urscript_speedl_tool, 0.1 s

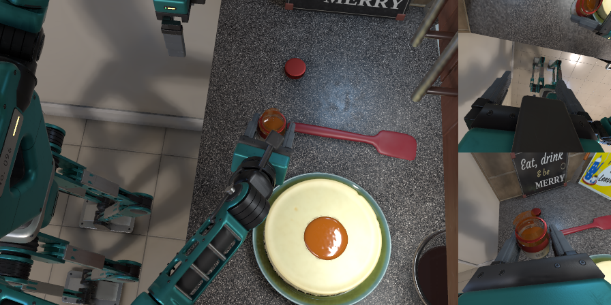R 82 886 388, 27 44 86, 96 -2 -29, 59. L -81 726 508, 0 100 0, -12 0 -99, 94. Camera 1926, 0 94 35, 100 0 0

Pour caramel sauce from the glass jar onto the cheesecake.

speedl(in_tool([0.069, -0.178, 0.157, 0.30, 0.03, -0.10]), a=5) # right
rq_move(123) # right
speedl(in_tool([0.000, 0.000, 0.000, 0.00, 0.00, 0.00]), a=5) # left
rq_move(0) # left
